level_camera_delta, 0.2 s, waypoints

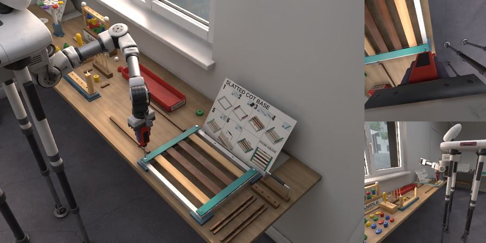R -166 1113 1110, 2 100 -2, -74 0 -67, 42. Base. Camera 1310, 0 68 73, 100 0 0

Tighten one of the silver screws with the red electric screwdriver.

R500497500500501500490 B500500500
